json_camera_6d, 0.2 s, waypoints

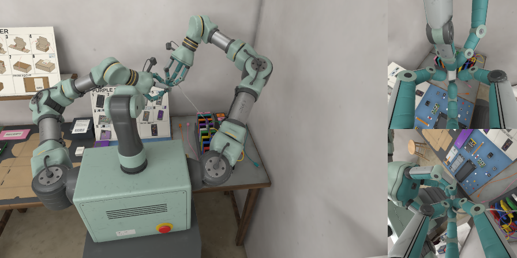R -95 -188 1008, -49 81 31, 79 27 54, 0, tips 0 -7 148, 7 5 148, -7 3 146. L -113 -156 1021, 70 17 70, 69 10 -72, 20, tips 0 20 134, 17 -11 133, -12 -7 129. Base. Camera 1002, 2 -75 -66
{"right": {"position": [-0.095, -0.188, 1.008], "rotation": [-0.357, -0.513, 0.781, 0.794, 0.275, 0.543], "gripper": 0.000, "thumb": [0.000, -0.007, 0.148], "index": [0.007, 0.005, 0.148], "middle": [-0.007, 0.003, 0.146]}, "left": {"position": [-0.113, -0.156, 1.021], "rotation": [0.191, -0.980, 0.050, 0.691, 0.098, -0.716], "gripper": 0.020, "thumb": [0.000, 0.020, 0.134], "index": [0.017, -0.011, 0.133], "middle": [-0.012, -0.007, 0.129]}, "base": [0.000, 0.000, 0.000]}

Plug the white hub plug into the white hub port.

{"right": {"position": [-0.073, -0.208, 1.007], "rotation": [-0.357, -0.513, 0.781, 0.793, 0.275, 0.543], "gripper": 0.000, "thumb": [0.000, 0.000, 0.144], "index": [-0.002, -0.001, 0.143], "middle": [-0.002, 0.001, 0.143]}, "left": {"position": [-0.117, -0.152, 1.022], "rotation": [0.171, -0.982, 0.077, 0.711, 0.069, -0.700], "gripper": 0.021, "thumb": [0.000, 0.020, 0.134], "index": [0.017, -0.011, 0.133], "middle": [-0.013, -0.008, 0.130]}, "base": [0.000, 0.000, 0.001]}
